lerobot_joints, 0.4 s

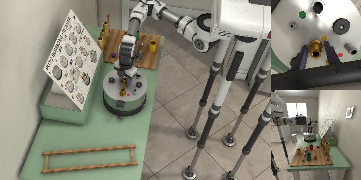R joints 35 93 -88 123 -86 90 -152, 603 179 144, 0 0 -100, -86 50 0, 41. Torso joints 623. Base. Camera 437 1314 1481, 6 -63 -77, -99 -16 5
{"j1.pos": 35.4, "j2.pos": 92.8, "j3.pos": -87.5, "j4.pos": 122.9, "j5.pos": -86.2, "j6.pos": 90.4, "j7.pos": -152.2, "grip.pos": 37, "t1.pos": 622.8, "forward.pos": 0.0, "left.pos": 0.0, "turn_left.pos": 0.0}

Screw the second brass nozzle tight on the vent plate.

{"j1.pos": 35.4, "j2.pos": 92.9, "j3.pos": -87.6, "j4.pos": 123.1, "j5.pos": -86.3, "j6.pos": 90.3, "j7.pos": -152.1, "grip.pos": 19, "t1.pos": 623.0, "forward.pos": 0.0, "left.pos": 0.2, "turn_left.pos": 0.0}
